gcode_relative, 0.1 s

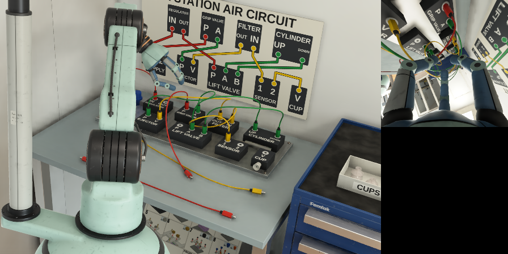R 584 53 169, 0 -74 -68, 39 -62 68, 29, tips 0 -23 147, 19 11 147, -19 11 147. Base. Camera -994 -445 934, 84 24 -49, 30 -95 6

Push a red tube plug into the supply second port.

G91 G1 X-14.5 Y-4.0 Z6.2 A0.4 B6.0 C3.5 S28.5
